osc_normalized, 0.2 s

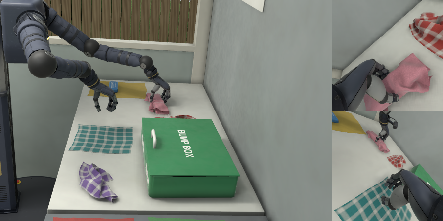R 365 -249 108, 0 0 -100, 96 28 0, 29, tips 15 25 124, 21 69 126, 4 69 125, -13 69 121, -27 71 109. L 690 19 27, -8 1 -100, -98 15 8, 47, tips 18 0 124, 20 -64 126, 4 -62 126, -13 -60 123, -27 -56 109. Base. Camera 187 -1924 832, 25 89 -39, 97 -23 8

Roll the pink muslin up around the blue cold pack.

[0.000, 0.000, 0.000, 0.000, 0.000, 0.000, 0.39, 0.000, 0.000, 0.000, 0.000, 0.000, 0.000, 0.000, 0.000, 0.000, 0.000, 0.000, 0.000, 0.000, 0.000, 0.000, -0.002, 0.004, -0.007, 0.000, 0.000, 0.000, 0.32, 0.000, 0.000, 0.000, 0.000, 0.000, 0.000, 0.000, 0.000, 0.000, 0.000, 0.000, 0.000, 0.000, 0.000, 0.000, 0.000, 0.000, 0.000]
